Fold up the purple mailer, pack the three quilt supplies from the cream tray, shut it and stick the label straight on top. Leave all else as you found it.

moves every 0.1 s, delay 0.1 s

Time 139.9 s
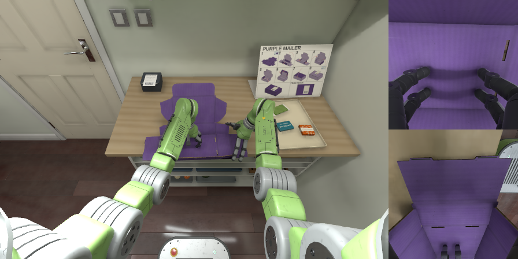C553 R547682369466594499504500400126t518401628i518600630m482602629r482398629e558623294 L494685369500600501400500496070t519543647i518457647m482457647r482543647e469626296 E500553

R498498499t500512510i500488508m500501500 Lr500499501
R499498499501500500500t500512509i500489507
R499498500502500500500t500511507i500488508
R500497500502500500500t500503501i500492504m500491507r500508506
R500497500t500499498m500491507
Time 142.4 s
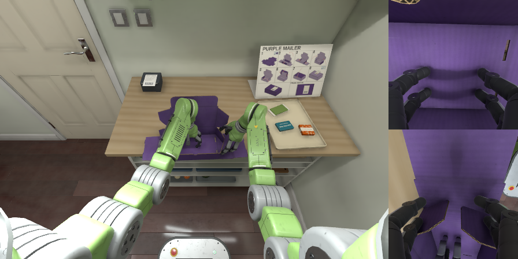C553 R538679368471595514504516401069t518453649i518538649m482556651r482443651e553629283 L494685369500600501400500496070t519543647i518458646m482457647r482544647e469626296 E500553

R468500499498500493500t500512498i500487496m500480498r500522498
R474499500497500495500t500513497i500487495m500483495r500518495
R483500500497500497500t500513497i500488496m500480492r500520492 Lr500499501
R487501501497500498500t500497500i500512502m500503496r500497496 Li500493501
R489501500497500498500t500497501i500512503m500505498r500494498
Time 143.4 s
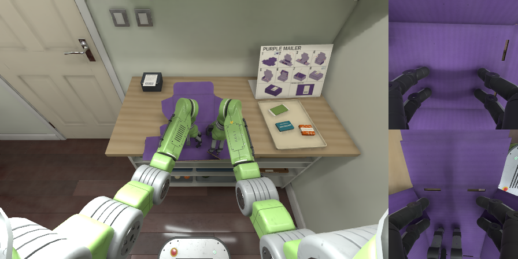C553 R524679367482598506505507400073t518455647i518544647m482549646r482451645e546626287 L495685369500600501400500496071t519543647i518456646m482457647r482542647e470626296 E500553

R505463499500511499500t500512500i500488500m500487501r500513501
R505464498500516499500i500495500m500488500r500512500 Lm500499500
R504474499499520498500t500505500i500495500m500495500r500505500 Lm500499500
R503487500497523498500m500495500r500505500
R503495502496525499500m500495500r500505500
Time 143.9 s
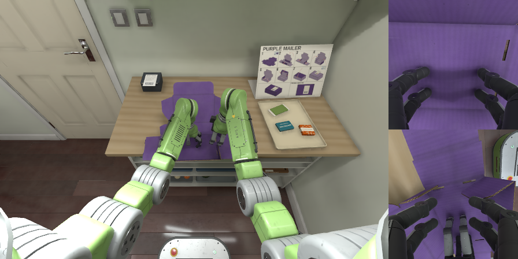C553 R527664366487599510477507403044t518470647i518530647m482532647r482467646e546623287 L495685369501600501400501496070t519543647i518457646m482457646r482543646e470626296 E500553

R503499502496526499500t500506499i500491498m500490499r500510499
R503499501496526499500t500501500i500499500m500498500r500501500 Lr500501501
R502499501496526499500t500499500i500501500r500500501
R502499501496527499500m500502500r500498500
R502499501497527499500m500501500
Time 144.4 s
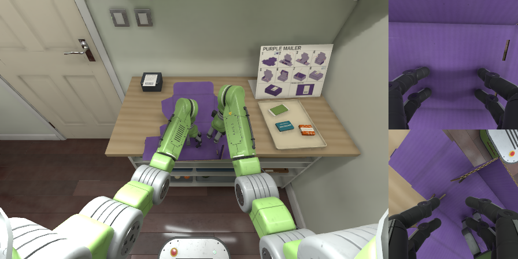C553 R529663367493599508433501426038t518473646i518527646m482528646r482472647e545622289 L494685369501600501400501496070t519543647i518457646m482457646r482543646e470626296 E500553

R503499502497526499500 Li500494502m500499500r500501502
R503500501496526499500
R503499501496526499500
R503499501497526499500
R503499502497526499500
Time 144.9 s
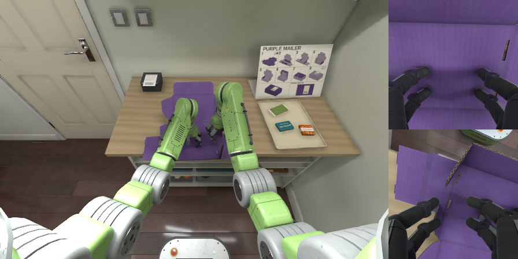C553 R530662367498600504405500467039t518472646i518528646m482528646r482472646e544621292 L495685369501600501400501496070t519543647i518457647m482457646r482543647e470626296 E500553

R502499502497521499500
R501500501498515500500 Lr500501501
R501500500499508500500 Li500493501
hold
hold
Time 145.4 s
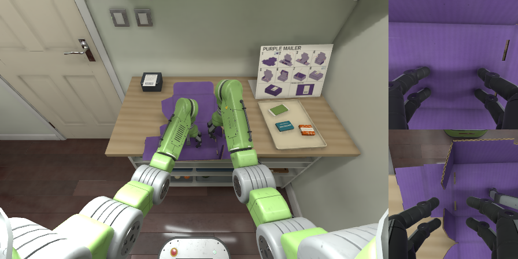C553 R531662367500600500400500496039t518472646i518528646m482528646r482472646e543620294 L495685369500600501400501496070t519543647i518457647m482457646r482543647e470626296 E500553

Li500493500
R500501503t500497500i500504500m500503500r500497500
R500503516498499500500t500491500i500509500m500509500r500491500 Lr500501500
R500506528495500500500i500509500m500509500
R500509531495500500500
R499514526496500500500 Lr500502501
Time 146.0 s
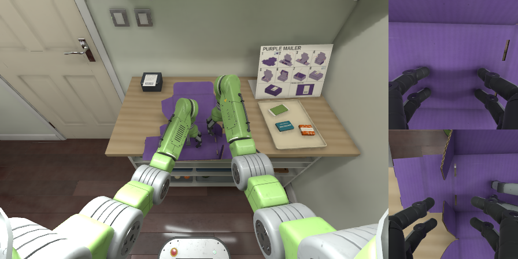C553 R531664375500600495400500496055t518464646i518535646m482535646r482465646e543616302 L494685369500600501400500496070t519543647i518457646m482457646r482543646e470626296 E500553

R499522516496500500500
R499529506496500500500
R499527501497500500500 Lm500501500
R499520501498500500500
R499510501
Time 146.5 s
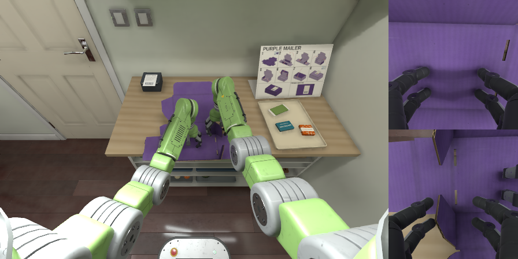C553 R531676381501599487400500496058t518463646i518537646m482537646r482463646e542610312 L494685369500600501400500496070t519543647i518457646m482457646r482543646e470626295 E500553

R499503500 Li500494502
Lm500500501
Rt500503500i500497500m500497500r500502500
Rt500505500i500495500m500495500r500505500
Rt500505500
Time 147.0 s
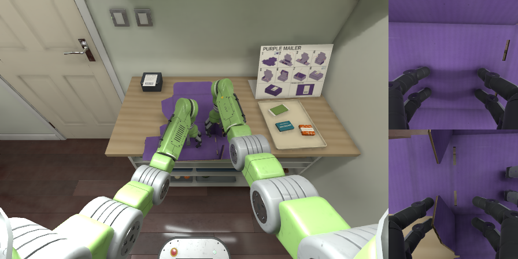C553 R530677381501599487400500496055t518465647i518536646m482536646r482464646e541609313 L495685369501600501400501496070t519543647i518457647m482457647r482543646e470626295 E500553

Rt500505500i500495500m500495500r500504500 L499511497499500501500r500501502
Rt500505500i500495500m500495500r500504500 Lm500500499
Rt500505500i500495500m500495500r500504500 Li500493501
Rt500505500i500495500m500495500r500504500
Rt500505500i500495500m500495500r500504500
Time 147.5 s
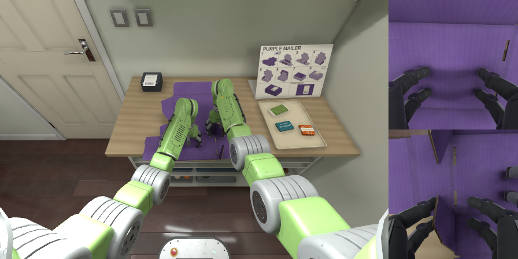C553 R530677381501599487400500496040t518473647i518528646m482529646r482471646e541609313 L495685369500600501400500496070t519543647i518457647m482457646r482543647e470626296 E500553

Rt500505500i500495500m500495500r500504500
Rt500505500i500495500m500495500r500504500 Lr500502501
Rt500505500i500495500m500495500r500504500 Li500493500
Rt500505500i500495500m500495500r500504500
Rt500505500i500495500m500495500r500504500
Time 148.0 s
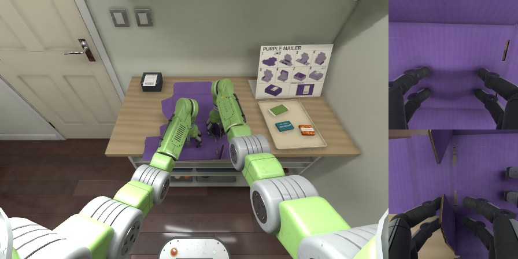C553 R531677381501599487400500496025t518480647i518521646m482521646r482476646e541609313 L495685369500600501400500496070t519543647i518457647m482457646r482543647e470626296 E500553

Rt500505500i500495500m500495500r500504500
Rt500505500i500495500m500495500r500504500 Lr500502501
Rt500505500i500495500m500495500r500504500
Rt500505500i500495500m500495500r500504500 Lr500502500
Rt500505500i500495500m500495500r500504501 Li500493501
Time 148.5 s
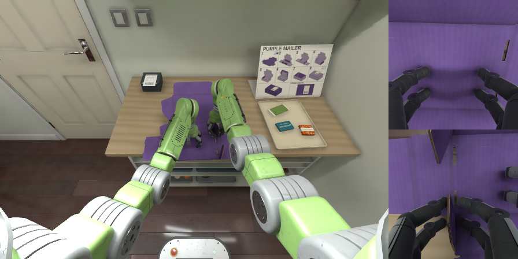C553 R530677381501599487400500496010t518488647i518514647m482514647r482482646e541609313 L495685369500600501400500496070t519543647i518457646m482457646r482543647e470626296 E500553

Rt500505500i500495500m500495500r500504501
Rt500506500i500495500m500495500r500505500
Ri500495500m500495500r500506500
Rt500500499i500499500m500500499r500506500
Ri500500499m500500499r500505500
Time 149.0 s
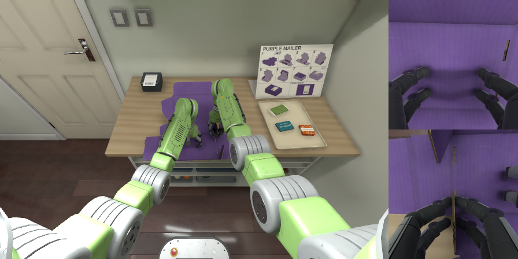C553 R530677381501599487400500496000t518493648i518509647m482509647r482489647e541609313 L495685369500600501400500496070t519543647i518457646m482457646r482543646e470626296 E500553

R501501500r500506499 Lt500499500
Rt500506498i500494498m500494498r500504498 Lr500501502
Rt500509497i500489496m500488496r500508496 Li500493502
Rt500511496i500485494m500484494r500511494
hold
hold
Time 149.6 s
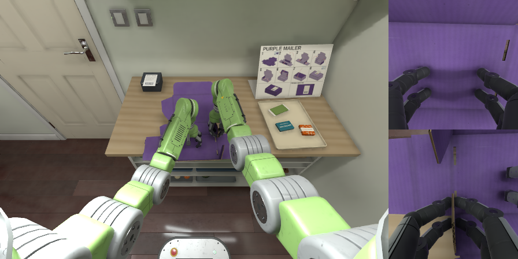C553 R531678381501599487400500496000t518494647i518508647m482508647r482494646e542609313 L495685369500600501400500496069t519543647i518457647m482457646r482543647e470626296 E500553

hold
hold
R501500500
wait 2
R501500500
R501501499502500500500 Li500492501
R501503496507500501500 Lr500502501
R500504493511500501500
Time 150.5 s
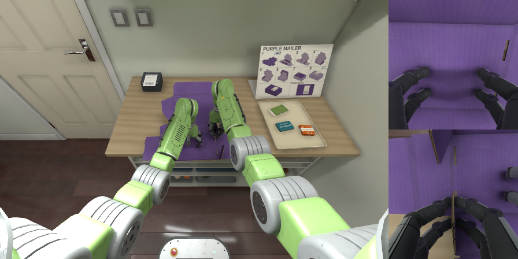C553 R531678381500599488400500496000t518494647i518507647m482508647r482494646e542611312 L495685369500600501400500496069t519543647i518457647m482457646r482543647e470626296 E500553

R501505492512500500500
R501506493512500500500
R500507493511500501500
R500508493511501501500
R500509493511501500500 Li500493500
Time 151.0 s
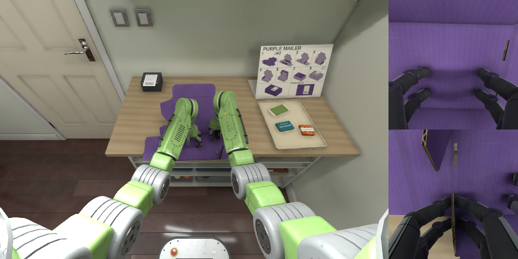C553 R531679378499599510400500495000t518493647i518507647m482508647r482494646e544626296 L495685369500600501400501496069t519543647i518457647m482457646r482543647e470626296 E500553

R501510493511500500500
R501511494511500501500
R501513495508500501500 L498500496
R500517497503501500500 L497479494i500493501
R500516498t500511495r500509497 L495460495500501500500t500506500i500493500m500495501r500508500
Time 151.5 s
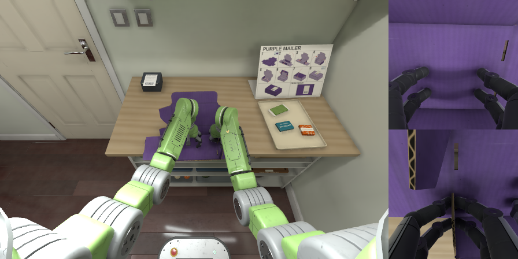C553 R531682376498595531400500495000t518493647i518507647m482508646r482494645e545635282 L494684368500600500400500497073t519543647i518453647m482457646r482543647e470626296 E500553

Rr500510496 L491455493500504499500t500508500i500497499m500492500r500507499
L485463493500509499500t500506500i500500499m500494500r500504499
L478474494500516498500t500508500i500496500m500491500r500507499
L473484494500522496500t500512500i500490500m500488500r500511500
L470490495501526495500t500512500i500489500m500488500r500512500
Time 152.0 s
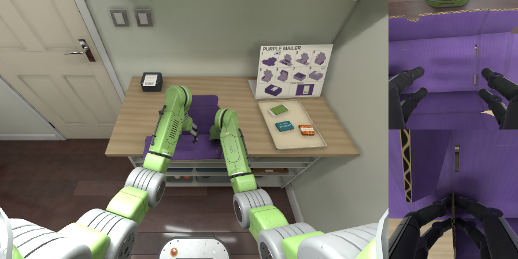C553 R531683376499595532400500496000t518494647i518507646m482508647r482494645e545636282 L488665365502600502401502511087t519551647i518448646m482449647r482551647e466625293 E500553

L469493495502527495500
L470494495502527495500
L472497496502527495500t500500499i500499500m500499500r500501500
L474501497504527495500t500505500i500495500m500494500r500505500
L476506499505527495500t500511500i500489500m500489500r500511500
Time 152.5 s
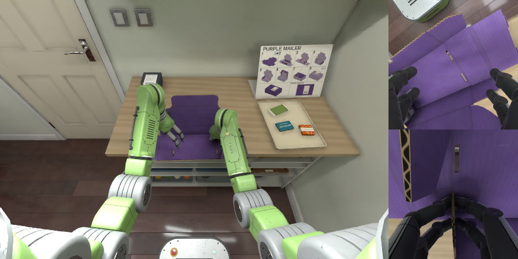C553 R531683376499595532400500496000t518494647i518507646m482508647r482494645e545636282 L472661362514599502419510558109t519563647i518437647m482438647r482563647e457624289 E500553

L477509500506526495500t500510500i500490500m500490500
L478510500506526495500
L479510500507526495500
L479511501507526495500
L479511501507526495500
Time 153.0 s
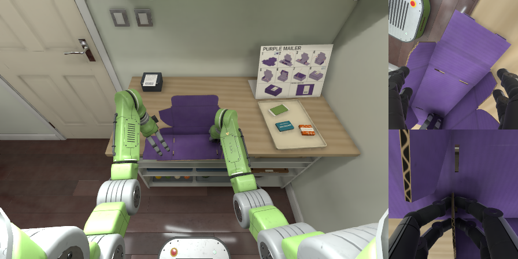C553 R531683376499595532400500496000t518494647i518507646m482508647r482494645e545636282 L459665361525597503458508591126t519574646i518426646m482426647r482574647e450626286 E500553

L481509501506523495500
L486507500505518496500
L492504500503511498500
L497502501
L500501501500501500500
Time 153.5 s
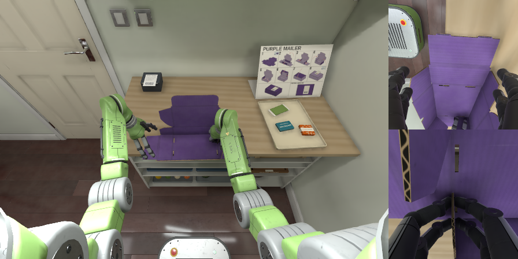C553 R531683376499595532400500496000t518494647i518507646m482508647r482494645e545636282 L451669361534594501495500600126t519574646i518426646m482426647r482574647e445625287 E500553

hold
hold
Lt500502499i500498499m500498499r500502499
Lt500509496i500491496m500491496r500509496
Lt500518488i500481489m500481489r500519489
Lt500522484i500476485m500476485r500524485
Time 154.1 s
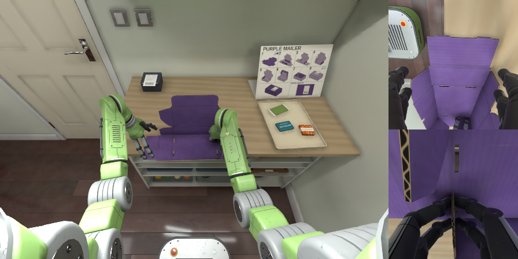C553 R531683376499595532400500496000t518494647i518507646m482508647r482494645e545636282 L450670362534594501496500600126t519577645i518423645m482423645r482576646e444625287 E500553

Lt500518485i500480486m500480486r500520486
Li500489491
hold
Lt500501499
hold
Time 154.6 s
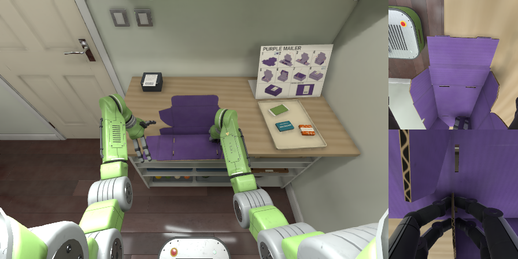C553 R531683376499595532400500496000t518494647i518507646m482508647r482494645e545636282 L450670362534594501496500600126t519600627i518399629m482398629r482602629e444625287 E500553

L501505499500499500500
L501513496500498500500
L501519494499497500500
L502519495499496500500
L505517496500494500500
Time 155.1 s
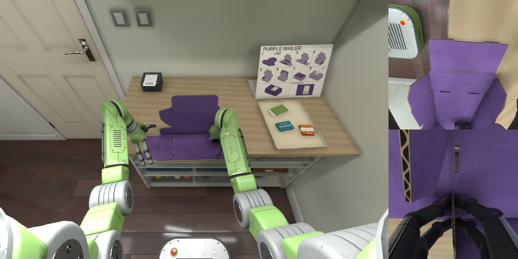C553 R531683376499595532400500496000t518494647i518507646m482508647r482494645e545636282 L451675360534594502492501600126t519601627i518399630m482398629r482602629e445628285 E500553

L509515497501492500500
L511511498501492500500
L509507499501494500500
L506505502501496500500
L503502507
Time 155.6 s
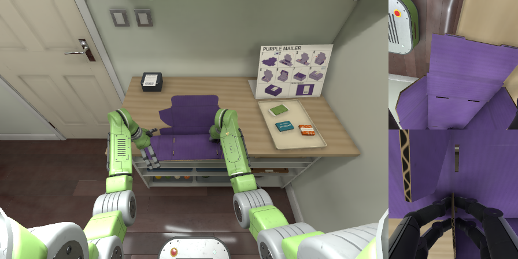C553 R531683377499595532400500496000t518494647i518507646m482508647r482494645e545636282 L455682359534594507480500598126t519601627i518399630m482398629r482602629e447632280 E500553

L501501511
L501501512
L505501511500505500500
L512502509500515501500
L512501507500516501500t500494505i500507504m500503502r500494504
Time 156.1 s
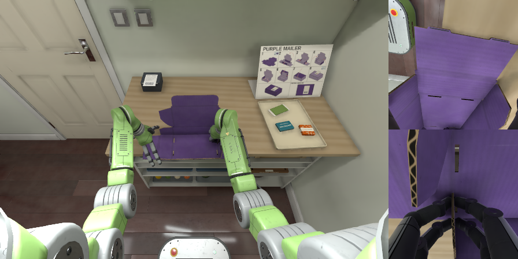C553 R531683377499595532400500496000t518494647i518507646m482508647r482494645e545636282 L457682364534594505486500599126t519601627i518399630m482395626r482602629e447631284 E500553

L506499504501508501500t500488510i500512508r500488508
L502498502t500488510i500513508r500488507
L501498501t500488509i500512508r500489507
L501498501501500500500t500489508i500510507r500491506
L501498500t500491506i500505503r500495503
